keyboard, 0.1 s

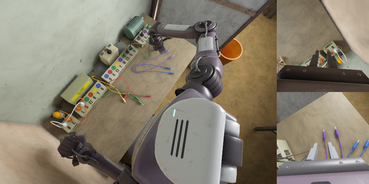R 228 1035 600, 40 88 25, 45 5 -89, 30. L -284 888 -25, -17 98 12, -97 -15 -17, 24. Base. Camera 1939, 4 97 25, 100 -5 0

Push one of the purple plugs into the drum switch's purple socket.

R> d1 f2 s1 l1
